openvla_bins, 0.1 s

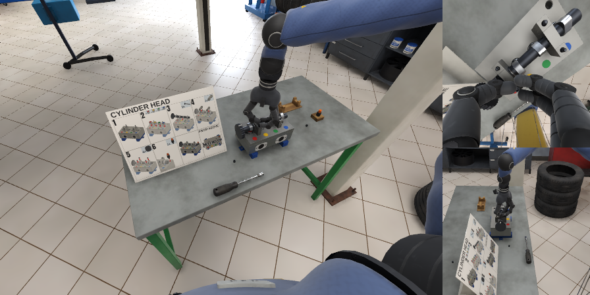R 163 -101 832, 0 65 76, 93 28 -24, 0, tips 0 -11 158, 15 5 158, -15 14 161. Base. Head -12 49. Camera 1539, 0 -65 -76

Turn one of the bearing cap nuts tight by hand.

129 128 128 128 150 154 0 128 129 128 128 128 128 128 127 128 128 128 128 128 128
